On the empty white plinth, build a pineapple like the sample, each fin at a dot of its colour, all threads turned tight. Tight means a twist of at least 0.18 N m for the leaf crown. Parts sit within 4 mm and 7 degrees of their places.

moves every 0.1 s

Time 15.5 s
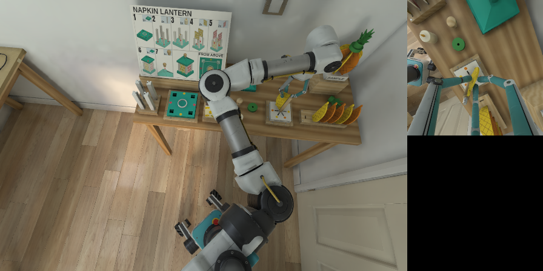C569 R596690372500600498591501542017t500483699i511508699m488508699e512633339

R500469498
R508457496500491500500m499500500
R524453491500476501500e528462500
R542462486499460502500
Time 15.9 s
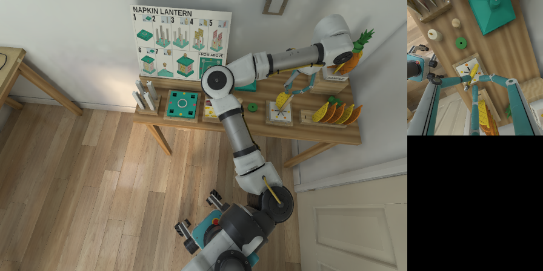C569 R599679372500600498586501551021t500483699i514509699m486509700e515626339

R555476483499448502500e551442495
R562489481498441502500e554447493
R563496481498437502500e557454492
R564499480497436501500
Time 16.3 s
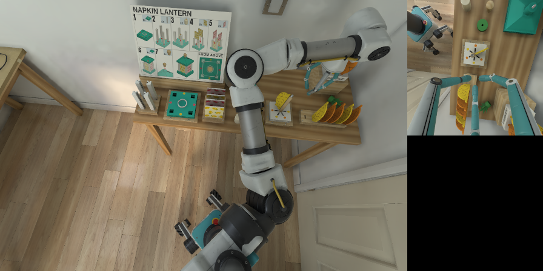C569 R617674366499600496541505591021t500483699i514509699m486509700e531608337

R564500481497435500500
R564500480497435499500e554484496
R564500480498435499500
R564500479498436499500
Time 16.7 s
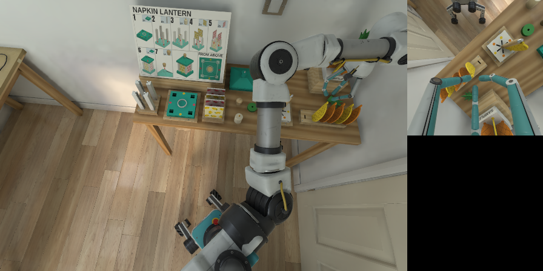C569 R636674361502600493479507597021t500483699i514509699m486509700e548601335

R564499479498436498500
R563500479498436497500e554481480
R563502479498436497500e551491485
R556512481498442497500e544503493
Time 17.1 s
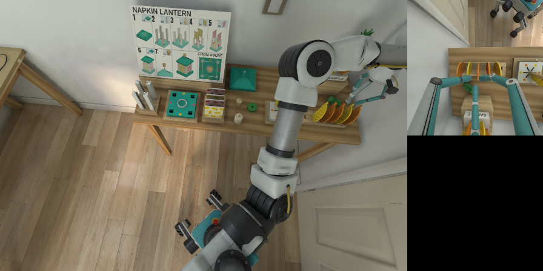C569 R657674355508600494420510559021t500483699i514509699m486509700e565594329

R545527485499454497500e535513501
R529540490499469497500e523522510
R515546494e514524513
R506539496e508521512
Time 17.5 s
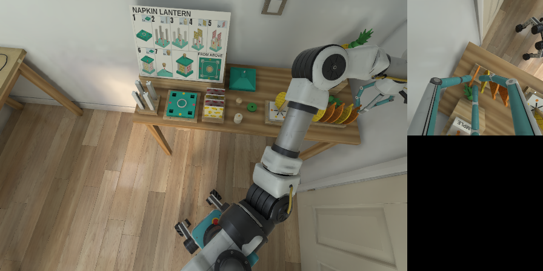C569 R671686351512599498402512512021t500483699i514509699m486509700e573598330

R502524497e506515508
hold
hold
hold
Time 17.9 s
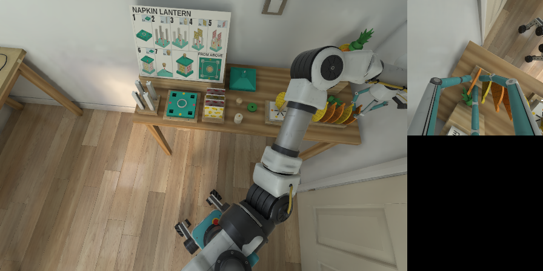C569 R672692350513599498401513510021t500483699i514509699m486509700e573601331

hold
Rt500504500i497497500m504497500
R499499498501501500500
R499499498501500500500t500504500m504497500
Rt500504500i497498500m504498500
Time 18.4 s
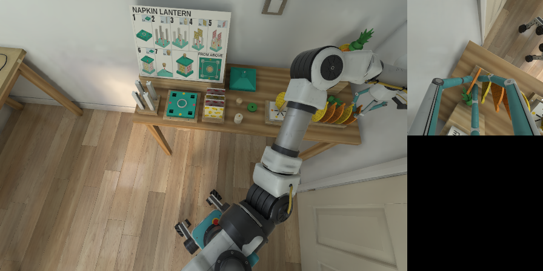C569 R672692350513599498402513511014t500486699i512506699m489506700e573600331

Rt500504500i497498500m504498500
Rt500504500i497498500m504498500
Rt500499500i496498500m501499500
Rt500499500i496498500
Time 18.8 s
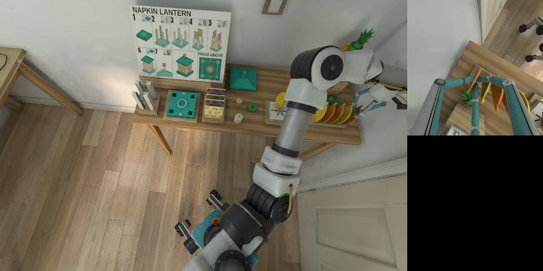C569 R672692351513599499401513511007t500489700i509505699m493505700e573600331

R499497499i496498500
R499493499i496497500
R500480498i496497500
R500464498t500508497i492495496m510494496
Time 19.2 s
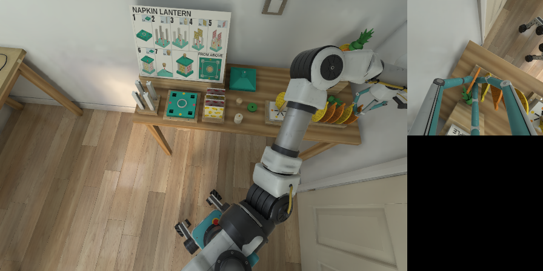C569 R672690351513599499401513511005t500487700i505503700m492504700e573600331

R500444498t500517494i484490491m519489491
R499427499500499501500t500522491i477486487m526485487
R497416500500496501500
R492415500500491501500i477486487e504489491
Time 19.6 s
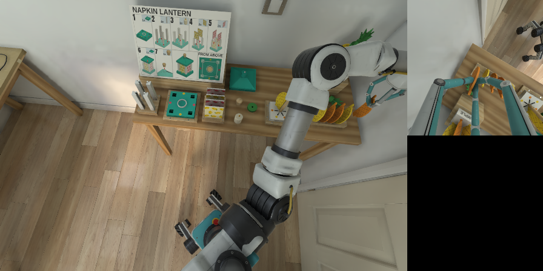C569 R672669351513599499401513509000t500491698i503503699m496503699e572595328

R478429505500475501500e493486491
R463447511500458502500e482488495
R452468516499445503500e474484493
R447483517499439503500e472484492
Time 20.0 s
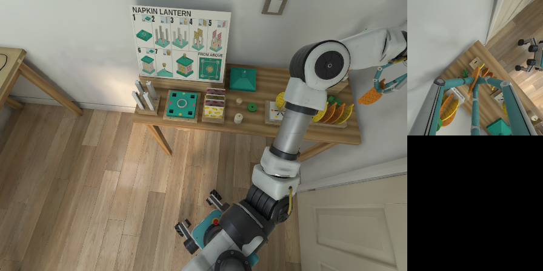C569 R662650355511599503405511472000t500491698i503503699m496503699e566590325

R446493518499436503500e472489495
R445497519499435503500e475489493
R445498520498435503500
R445498520497435503500e479492494
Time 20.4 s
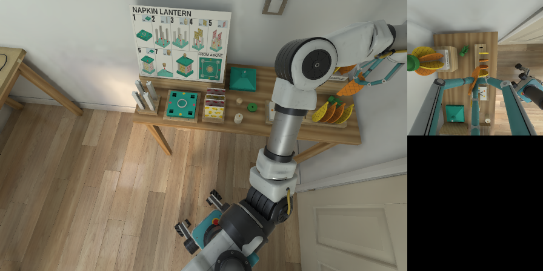C569 R644649361504600507447508415000t500491698i503503699m496503699e555584322

R445498520497435502500e479494495
R445499521497435502500
R444500521497435501500e481492491
R444501520497435501500e477498496
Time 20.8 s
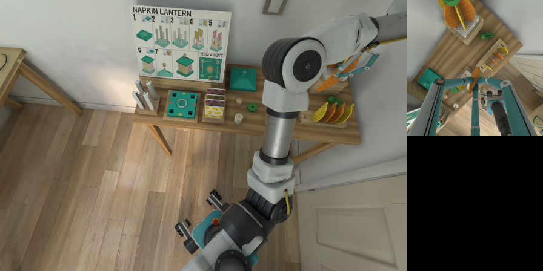C569 R628649368499600504508504400000t500491698i503503699m496503699e547581318

R445509517497437500500e474500498
R448522515498442500500
R459538508498457500500
R473550501499473500500
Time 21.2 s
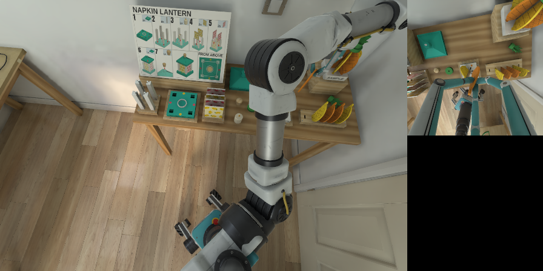C569 R609656374498600499574500432000t500491698i503503699m496503699e537580317

R484560495500487500500
R490563493
R493559492
R495550492
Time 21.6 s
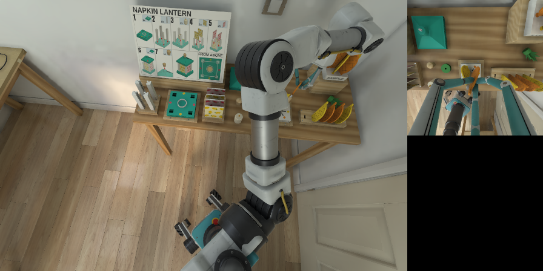C569 R605676373498600498581500441000t500491698i503503699m496503699e534583319

R497533494
R499517495
hold
hold
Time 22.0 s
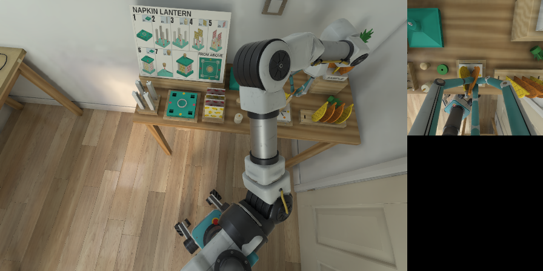C569 R604684372498600498581500441000t500491698i503503699m496503699e533584320

hold
hold
R498499497
R498500496500499501500
R498502496
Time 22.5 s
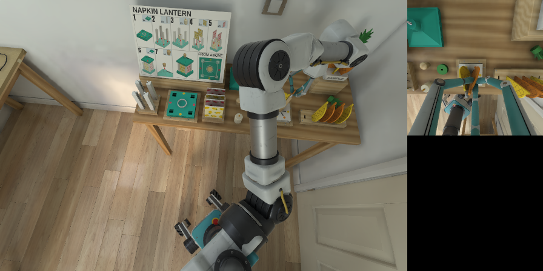C569 R604685371498600498581500441000t500491698i503503699m496503699e533584320

R499504497
R499508498
R499510498
R500511498
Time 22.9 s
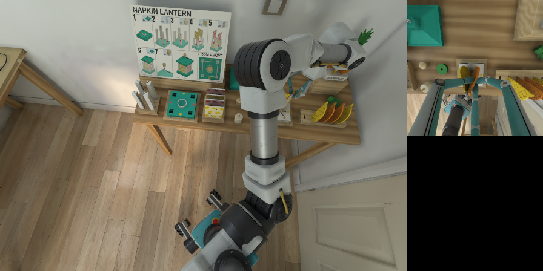C569 R603687371498600498581501442000t500491698i503503699m496503699e533585320

R500510498
hold
hold
R500500499
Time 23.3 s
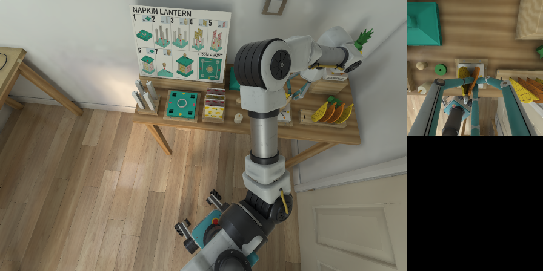C569 R603690371498600498581501442000t500491698i503503699m496503699e534585321

hold
hold
hold
R500498498500501500500t500510497i488492495m512492495
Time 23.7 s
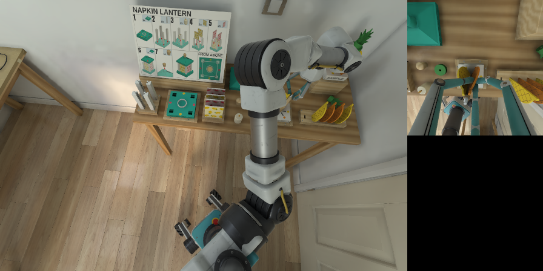C569 R603690371498600498581501442000t500491698i503503699m495503699e534585321

Rt500501500i500500501m500500501
R500498498500500500500t500499500i501500500m499500500
R500499499500499500500t500499499i501501499m499501499
R500499499t500498499i502500499m499500499
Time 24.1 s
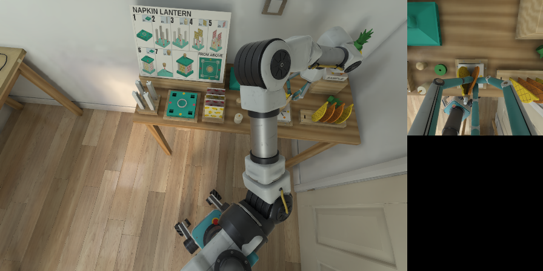C569 R603690371498600498581501442005t500488698i505505699m494505699e534585321

Rt500498500i502501500m498501500
R500496498t500493500i508504500m493503500
R500492498t500494501i508504500
R500478498500501500500t500496501i507503500m494503500
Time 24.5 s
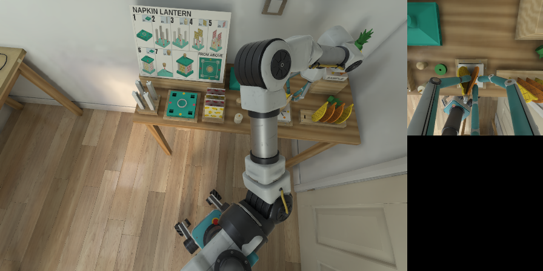C569 R603690371498600498582501442017t500482699i511508699m488507699e534585321

R501465497500504500500t500501501
R508458494500519500500
R515459490500536500500
R522470487500550500500
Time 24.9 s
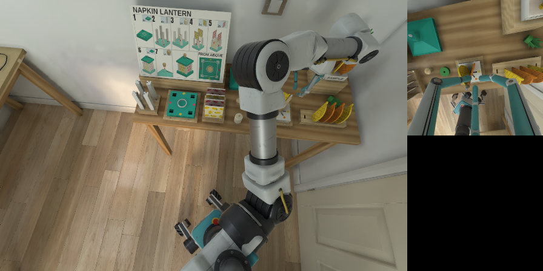C569 R606677369497600499565501424021t500483699i514509699m486509699e533584320

R525482486500557499500
R526492485500560499500
R527497485500561499500
R527499485500562499500
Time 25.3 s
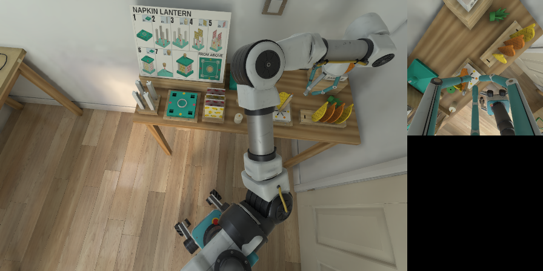C569 R614674366498600500512501401021t500483699i514509699m486509699e532590325

R527499485499562499500
R527499485499562499500
R527500485499562499500
R527500485499562499500
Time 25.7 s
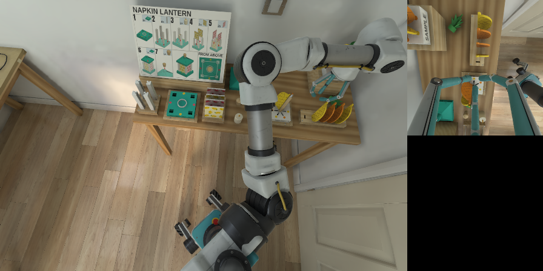C569 R624674361499600501438500421021t500483699i514509699m486509699e535599333

R527500485499562499500
R527503485499561499500
R526508485499560499500
R523520486500553500500
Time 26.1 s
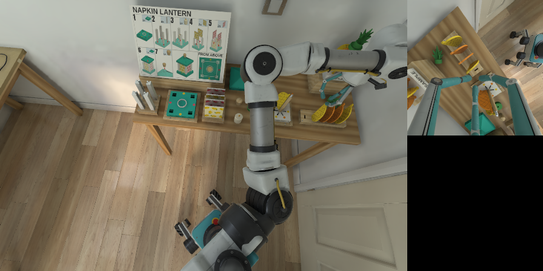C569 R633676357500600500402500478021t500483699i514509699m486509699e541608339

R518532489500543500500
R512541492500528500500
R506542495
R502530497
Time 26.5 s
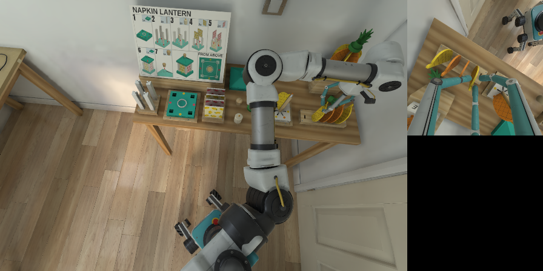C569 R636689354500600500400500509021t500483699i514509699m486509699e544617343

R500516497
R500505498
hold
hold
hold
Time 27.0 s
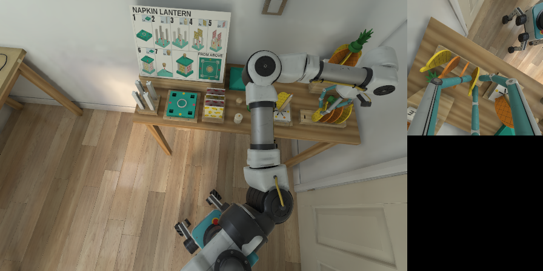C569 R636692354500600500401500510021t500483699i514509699m486509699e544618344

R499499499500501500500t500505500i497498500m503498500
hold
Rt500505500m503498500
Rt500505500i497498500m503498500
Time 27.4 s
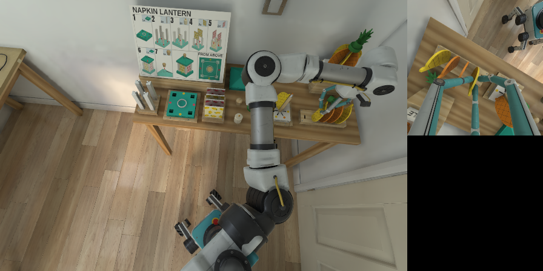C569 R636692354500600500401500511013t500489699i511507699m489507699e544618344

Rt500505500i497498500m503498500
Rt500505500m503498501
Rt500500499i501500500m504497500
R500498499t500499499m504497500
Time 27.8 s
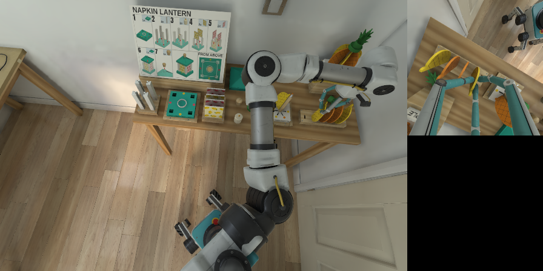C569 R636692354500600500401500511009t500490700i510507699m491506700e544618344

R500497499t500505498i496497499m504497498
R500492499500499500500t500515495i486492494m512493494
R499480499500497500500t500522492i478487490m520488490
R496467500500492500500t500523491i479485489m521484488
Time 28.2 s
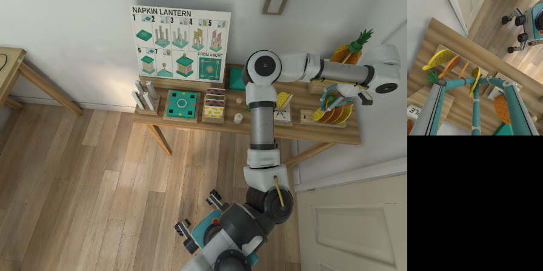C569 R636689354500600500400500509002t500494699i505506698m496506698e544618343

R487465503501477500500t500521491i482484490m520483489
R478472505501461500500m519482489
R471483508501449500500t500520492i483483491m518482490
R469491508501443500500
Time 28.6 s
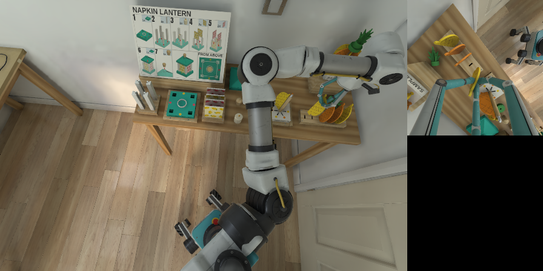C569 R629681357500600501406500467001t500493699i505505698m496505698e539611340

R467496509501441501500
R467498509501441501500i484483491m517482490e481475482
R465500509500441501500
R463502510501442501500m516481489
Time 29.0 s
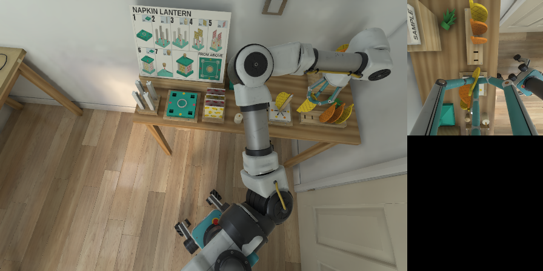C569 R618681360499600500446500416001t500493699i505505698m496505698e531602334

R462507509500449501500
R462511508500459501500t500521491i485482490
R472509505500473500500
R485505502501486500500i485482491m515481490
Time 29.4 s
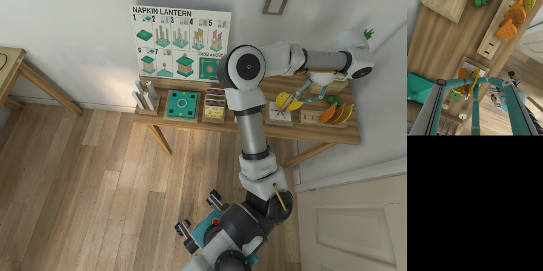C569 R608684363498600500487499401000t500492699i505504698m496504698e524597328

hold
hold
Ri486483491m514481491
hold
R498499499
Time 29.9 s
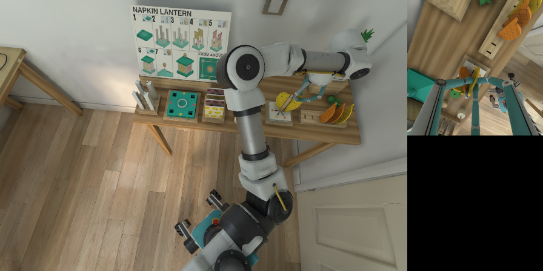C569 R607684363498600500490500401000t500492699i505504698m496504698e524597328

R497500499502501500500i487483492m513481491
R496502499503501500500
R497504499
R499507498t500523491i488482492
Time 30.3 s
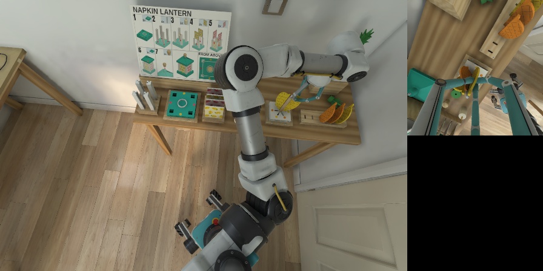C569 R606685364498600503489502401000t500492699i505504698m496504698e523597327

R500510498
R500511498i489482492m512480491
R500511498
R500508498
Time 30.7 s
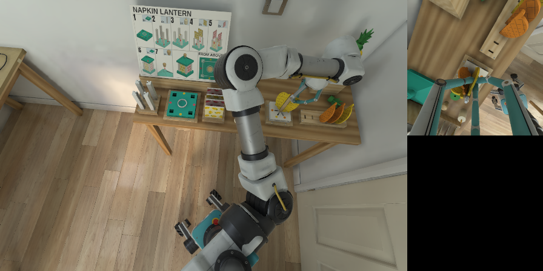C569 R606689363498600503489503401001t500491699i505503698m496503698e523598328

R500505498
Rt500523490i490482492m511480492
hold
hold
R500499499500501500500t500518493i491489495m510489495
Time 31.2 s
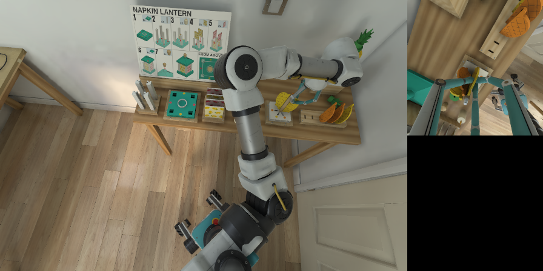C569 R606690363498600503489503401001t500491699i505503697m496503698e523598329

Rt500506498i497496498m503495498
R500499499500500500500t500499500i501500500m499500500
R500500499500499500500i501500500m499500500
Rt500499500i502501500m498501500
